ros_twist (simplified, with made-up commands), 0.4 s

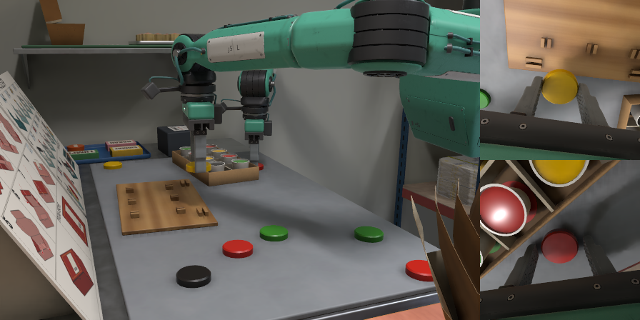R 511 -219 25, 0 -1 -100, -24 -97 1, 62. L 687 79 106, 1 0 -100, 4 -100 0, 48. Base. Camera 770 993 332, -17 -96 -23, -98 18 0

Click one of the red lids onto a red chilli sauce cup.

right_twist: {linear: {x: 0.000, y: 0.001, z: -0.001}, angular: {x: 0.00, y: 0.00, z: 0.00}}
right_gripper: {position: 0.038}
left_twist: {linear: {x: 0.000, y: 0.000, z: 0.000}, angular: {x: 0.00, y: 0.00, z: 0.00}}
left_gripper: {position: 0.038}
cmd_vel: {linear: {x: 0.000, y: 0.000}, angular: {z: 0.000}}
